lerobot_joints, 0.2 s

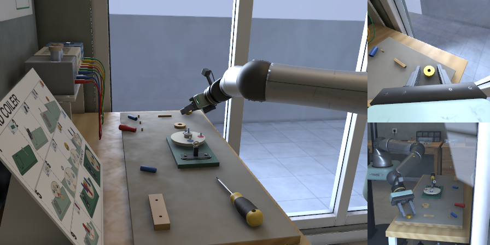R joints 28 88 -74 79 -38 -51 -81, 410 -702 36, 49 -65 -57, -80 -60 0, 42. Torso joints 462. Base. Camera 702 558 429, -20 -92 -32, -98 20 3
{"j1.pos": 28.0, "j2.pos": 88.1, "j3.pos": -74.2, "j4.pos": 78.8, "j5.pos": -38.3, "j6.pos": -51.1, "j7.pos": -81.1, "grip.pos": 39, "t1.pos": 462.1, "forward.pos": 0.0, "left.pos": 0.0, "turn_left.pos": 0.0}

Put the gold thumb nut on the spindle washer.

{"j1.pos": 28.0, "j2.pos": 88.1, "j3.pos": -74.2, "j4.pos": 78.8, "j5.pos": -38.2, "j6.pos": -51.1, "j7.pos": -81.2, "grip.pos": 2, "t1.pos": 462.1, "forward.pos": 0.0, "left.pos": 0.0, "turn_left.pos": 0.0}
